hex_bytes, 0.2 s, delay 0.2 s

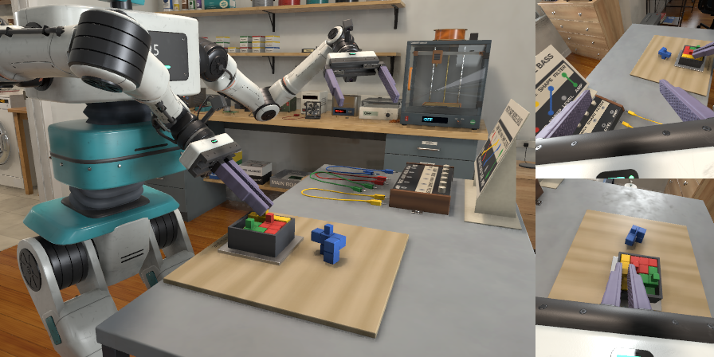R -7 260 748, 71 63 -32, -41 0 -91, 11. L 245 82 1042, 16 56 -82, -99 6 -15, 128. Base. Camera 336, 0 27 96, 100 -1 0

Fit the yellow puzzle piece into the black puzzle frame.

7F87FB7FC800800800CC5800800800800800800000800800800
